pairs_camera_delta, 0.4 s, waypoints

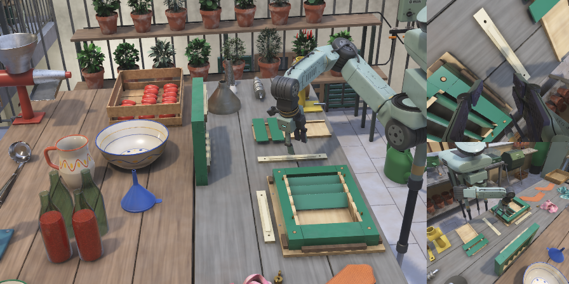R 279 5 1715, 24 69 68, 59 -66 47, 54. Base. Camera 1848, -5 -87 -50

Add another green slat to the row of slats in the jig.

position x=-16 y=-72 z=+129 rotation rx=-4.2 ry=+16.1 rz=+16.3 | base forward=+0 left=+0 turn_left=+0.0
